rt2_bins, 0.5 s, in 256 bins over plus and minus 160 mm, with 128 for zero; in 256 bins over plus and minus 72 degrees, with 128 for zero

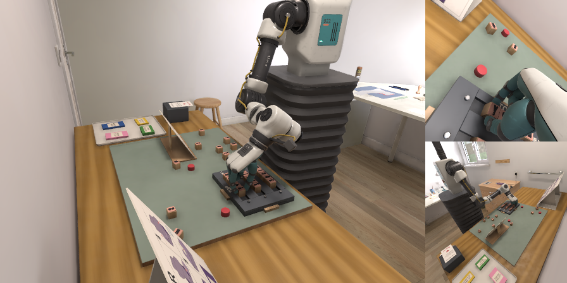R 394 -452 51, -1 0 -100, 15 -99 0, 9, tips 15 30 124, 15 63 125, 7 45 63, -10 42 56, -22 41 51. Base. Camera 1021 -719 534, -86 25 -44, 27 96 2

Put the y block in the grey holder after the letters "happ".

0 128 128 127 128 128 128 219 127 115 131 127 141 131 128 128 128 128 128 128 128 128 128 128 128 128
